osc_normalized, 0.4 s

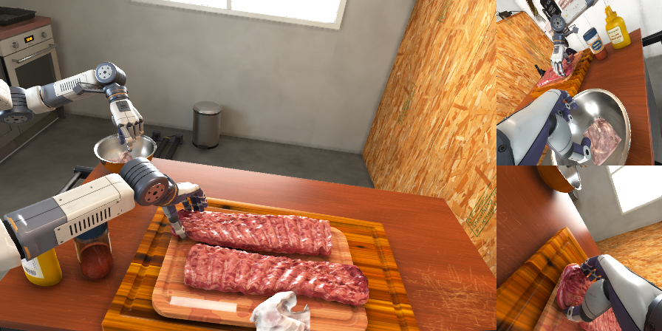R 655 149 1013, 38 0 -93, 1 100 0, 70, tips 14 5 124, 21 89 126, 4 91 125, -13 86 122, -28 87 109. L 400 418 1029, 11 -14 -98, -64 75 -18, 39, tips 15 -9 116, 15 -84 117, 6 -44 74, -10 -40 66, -21 -39 59. Camera 789 -446 1590, -1 84 -55, 99 8 11

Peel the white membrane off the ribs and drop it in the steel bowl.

[0.000, 0.000, 0.000, 0.000, 0.000, 0.000, -1.00, 0.001, -0.142, -0.015, 0.000, 0.105, -0.011, -0.001, 0.094, -0.003, 0.000, 0.105, -0.007, -0.004, 0.084, -0.035, 0.018, 0.038, 0.271, 0.000, 0.000, 0.000, 0.18, 0.000, 0.000, 0.000, 0.000, 0.000, 0.000, 0.000, 0.000, 0.000, 0.000, 0.000, 0.000, 0.000, 0.000, 0.000]
